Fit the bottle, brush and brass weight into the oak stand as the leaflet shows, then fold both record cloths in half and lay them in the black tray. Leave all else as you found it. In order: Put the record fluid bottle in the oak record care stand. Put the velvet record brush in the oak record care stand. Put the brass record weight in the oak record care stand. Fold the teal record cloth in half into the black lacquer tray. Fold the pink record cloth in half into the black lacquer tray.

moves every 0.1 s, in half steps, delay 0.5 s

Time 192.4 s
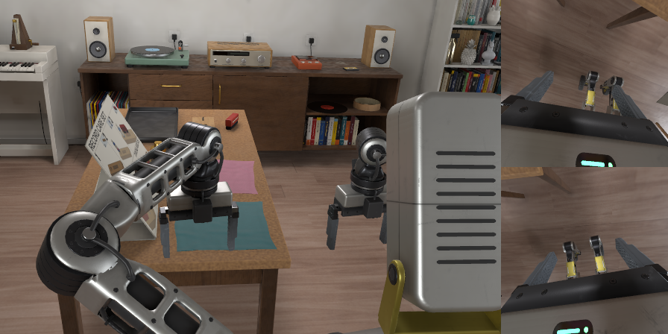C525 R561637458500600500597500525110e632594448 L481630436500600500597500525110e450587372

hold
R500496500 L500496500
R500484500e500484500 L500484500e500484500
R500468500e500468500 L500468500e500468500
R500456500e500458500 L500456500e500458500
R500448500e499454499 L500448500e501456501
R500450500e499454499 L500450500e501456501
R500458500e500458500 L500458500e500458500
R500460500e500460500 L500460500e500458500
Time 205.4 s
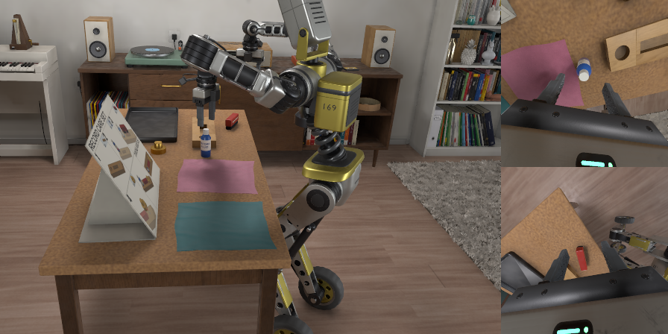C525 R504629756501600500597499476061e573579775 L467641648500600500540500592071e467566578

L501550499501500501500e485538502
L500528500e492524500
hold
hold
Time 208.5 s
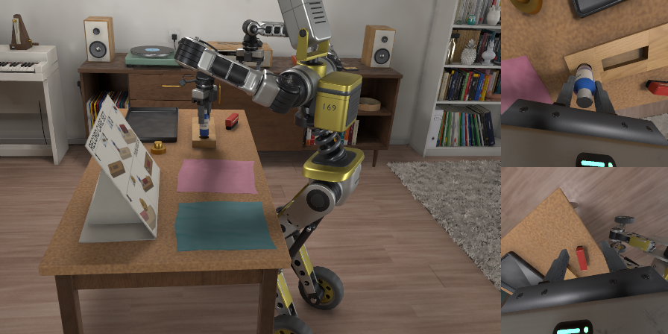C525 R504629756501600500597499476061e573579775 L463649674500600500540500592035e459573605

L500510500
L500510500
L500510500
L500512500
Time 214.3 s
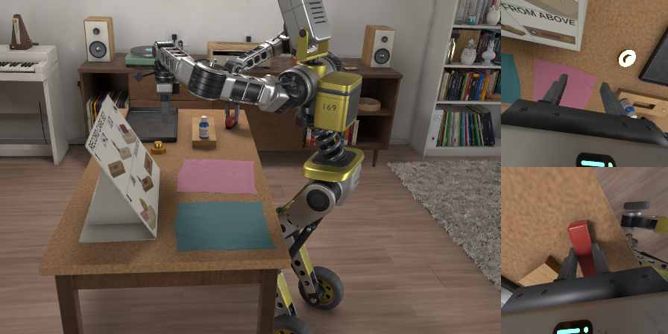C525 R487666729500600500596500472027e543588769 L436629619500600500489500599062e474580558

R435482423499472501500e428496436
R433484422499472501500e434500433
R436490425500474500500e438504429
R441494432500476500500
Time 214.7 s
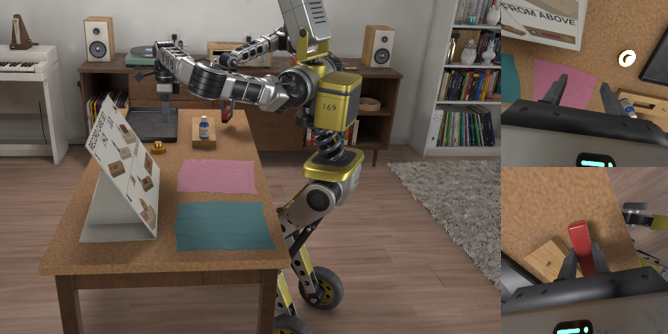C525 R481656722500600501598500480027e539585765 L436629619500600500489500599062e474580558

R460512455499484501500
R481528480500492503500
R494522495
R499508499
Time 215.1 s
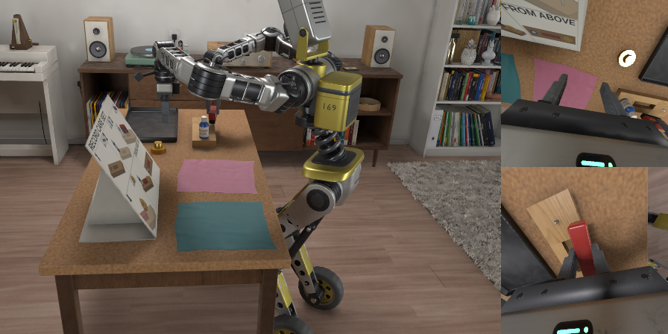C525 R467652706501600500600499501027e524583752 L436629619500600500489500599062e474580558

hold
hold
hold
hold
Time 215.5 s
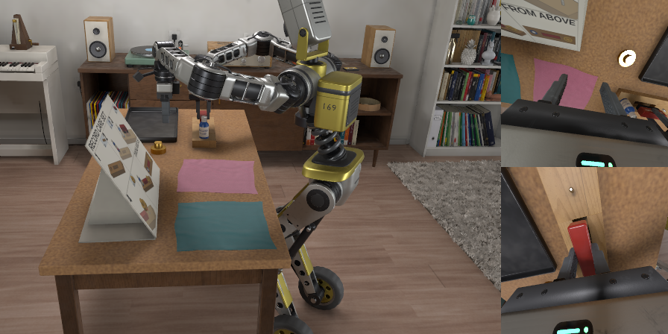C525 R460655697500600500599500511027e515586741 L436629619500600500489500599062e474580558

R500502500
R503504500
R503508500
R503510500
R501510501
R501510501
R500510500
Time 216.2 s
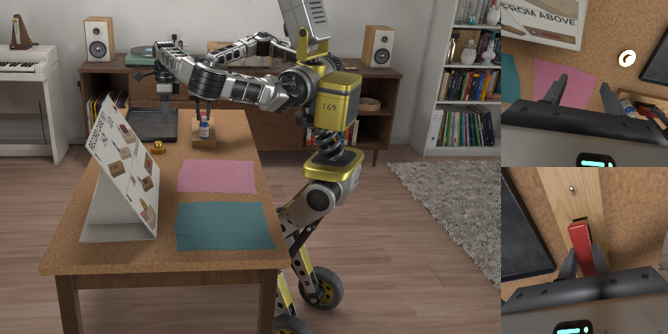C525 R459656697500600500599500511027e515587741 L436629619500600500489500599062e474580558

R500510500
R500510500
R500510500
R500510500
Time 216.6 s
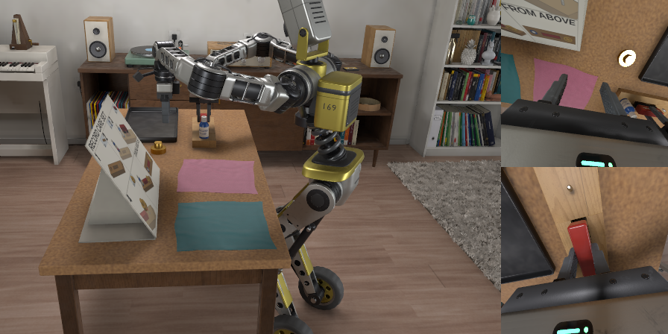C525 R460658697500600500599500511027e515588741 L436629619500600500489500599062e474580558

R500510500
R500510500
R500510500
R500510500
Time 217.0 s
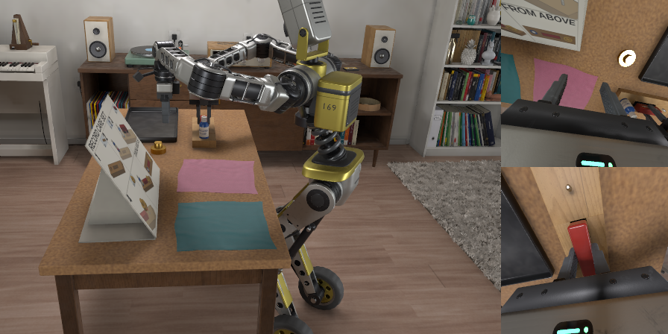C525 R460660698500600501599500511027e515589741 L436629619500600500489500599062e474580558

R500510500
R500506500
R500506500
hold
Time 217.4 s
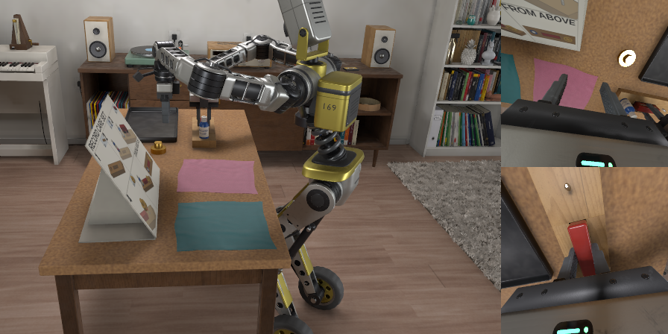C525 R460662698500600500599500511027e515590741 L436629619500600500489500599062e474580558

hold
R500500500500500500500 L500500500
hold
hold
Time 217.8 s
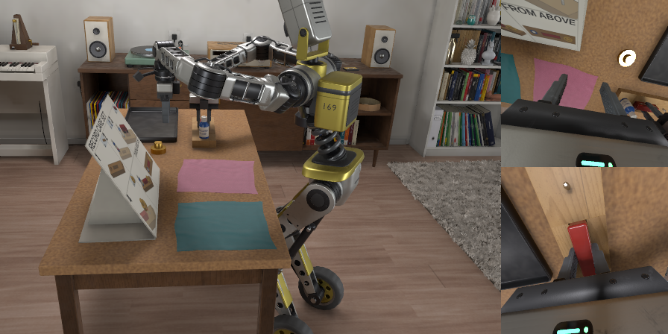C525 R460663697500600500599500511027e515591741 L436629619500600500489500599062e474580558

hold
R500500500500500500517
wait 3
R500494500 L497504506500498500500
R501476501 L492512517500492500500
R509456511500504500500 L487524534500484500500
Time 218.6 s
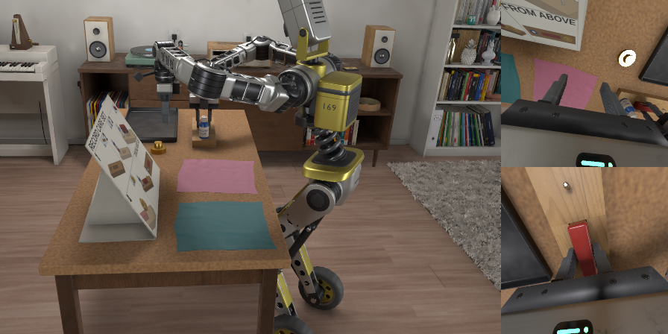C525 R460663697500600500599500511044e515591741 L436629619500600500489500599062e474580558

R524440533500514500500 L478536553500476500500
R539438555500524500500 L474544566500472500500
R552452573500532500500 L470548573500468500500
R560468580500536497497 L469550575501466501500
R563474582500536497500 L471550576501466501500
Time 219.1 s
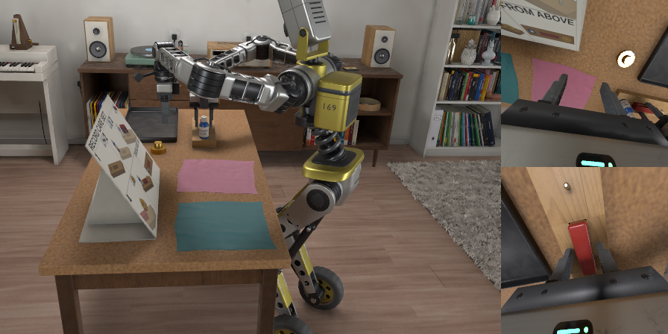C525 R460661698500600500599500511044e515590742 L436630620500600500487500599062e473580559

R563474582501536499500e580480558 L472550572501468501500e469502578
R563472585500536500500e586478552 L474554566500472500500
R563474585500536500500e587488547 L479556552500478500500
R561474584500536497500 L488550530501486501500
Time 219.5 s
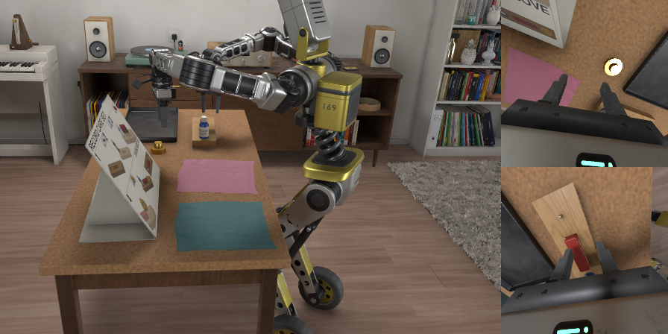C525 R468650708499600500600501495044e524582752 L430639633501600500467501594062e465578571

R563474582500538497497 L495536512
R563472582501538499500 L499518501
R561472584501536499500
R561474584500536500500
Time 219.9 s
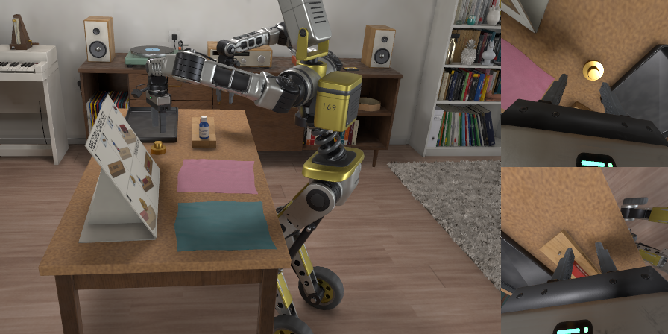C525 R481644726499600500595501469041e541578765 L424650649501600499446501584062e458579588

R563476582500536500500e580510511
R560474580501534499500
R552476573501532499500
R540482556501524499500
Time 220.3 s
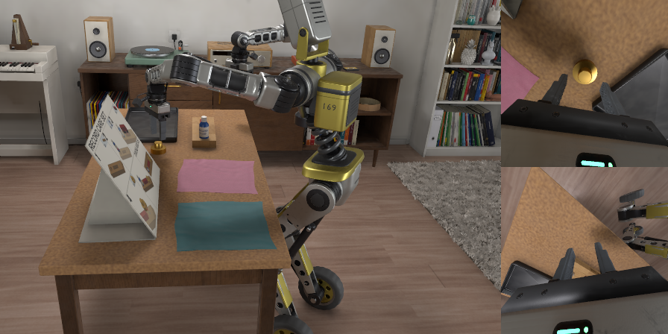C525 R495638744500600500583500444038e561579773 L423658653500600500441500581062e456582593

R526488537500516500500
R512494517
hold
R500500500501500499500
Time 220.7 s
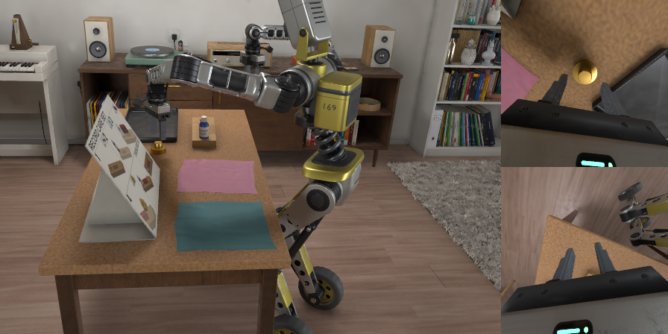C525 R508632761500600500565500424038e578581776 L423658653500600500441500581062e456582592

hold
L500508500500500500495
L497526500
L497540500500500500495
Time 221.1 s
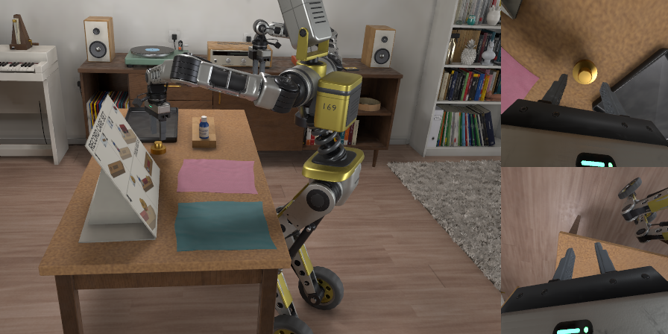C525 R514630770500600500554500416038e585584776 L423658653500600500441500581062e456582592

L497544500
L499536499
L499520499
hold
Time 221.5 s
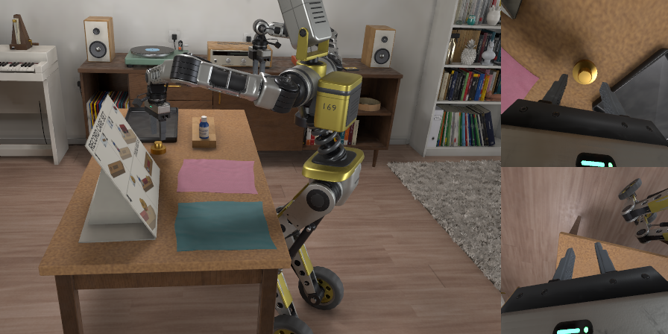C525 R514630770500600500554500416038e585584776 L423658653500600500441500581057e456582592

hold
L500498500500498500460
L500498500500498500460
L500500500500500500466
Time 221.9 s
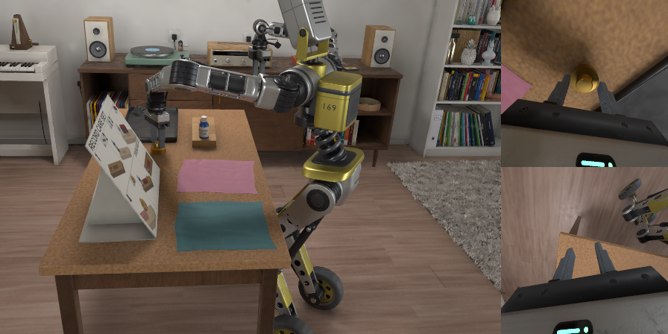C525 R514630770500600500554500416038e585584776 L422667653500600500441500581052e455586594

hold
L500492503
L502474504
R500500500 L508454518
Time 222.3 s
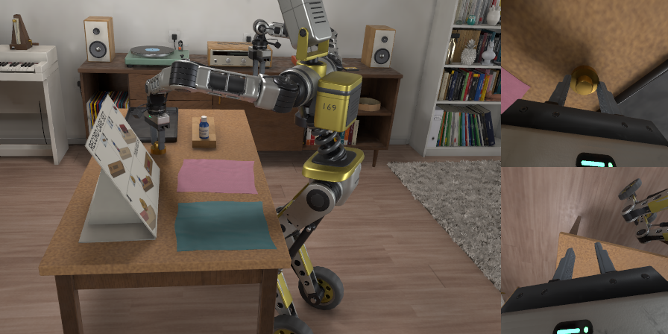C525 R514630770500600500554500416038e585584776 L422667652500600500441500580034e455587594

L523444543
L535450568e502470545
L542464585e501476564
L545476590e501486569
L548482593e504490575
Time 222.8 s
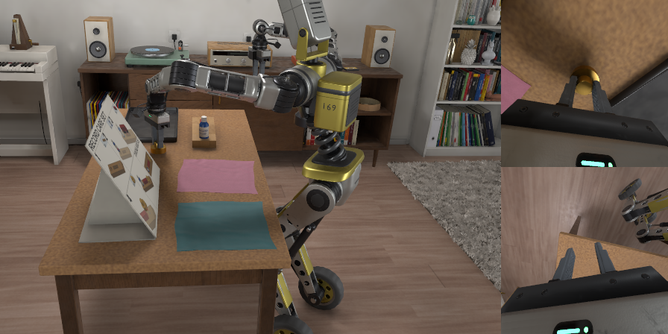C525 R514630770501600500554500416038e585584776 L422666653500600500441500580030e455586594

L548482593e509490576
L548482593
L548482593
L549482591
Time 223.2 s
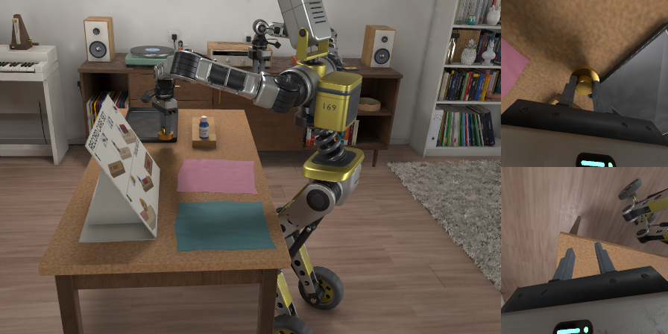C525 R514630770501600500554500416038e585584776 L429656666500600500441500580030e456581602

L549482591
L546482592
L546484592
L546488589
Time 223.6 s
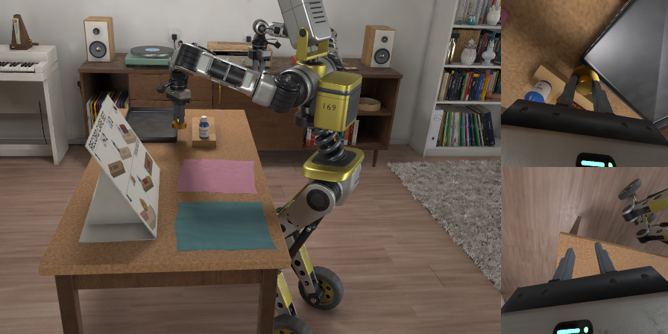C525 R514630770501600500554500416038e585584776 L439653685500600500441500580030e457579618

L540500575
L523516546
L509524519
L502516504
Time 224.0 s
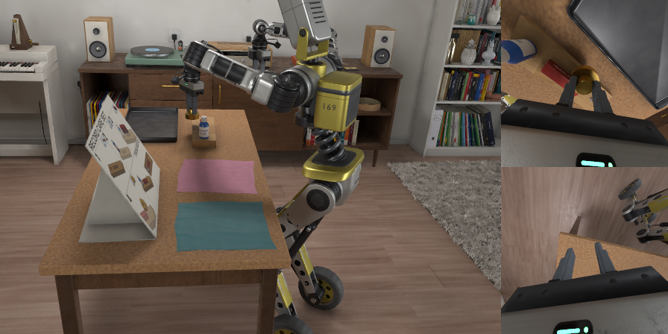C525 R514630770501600500554500416038e585584776 L449650705500600500441500580030e463580636

hold
hold
hold
hold
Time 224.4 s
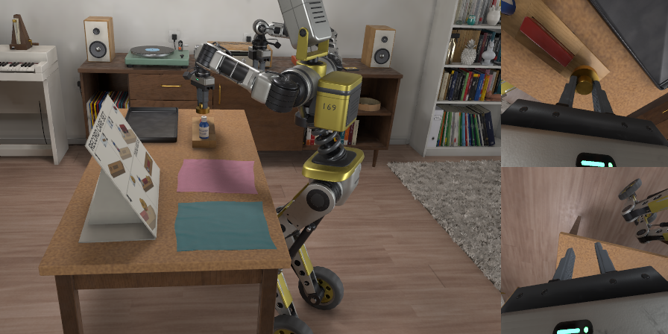C525 R514630770500600500554500416038e585584776 L457650721500600500441500580030e471585651

L500498500
L499502499
L499506499
L500508497
L500508497
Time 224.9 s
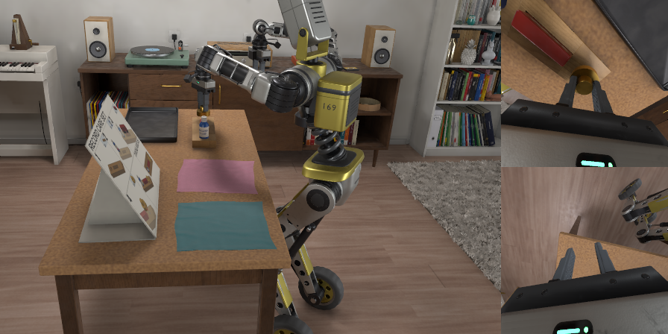C525 R514630770500600500554500416038e585584776 L457653721500600500441500580030e471586651

L499508499
L500508500
L501508501
L500508500
L500508500
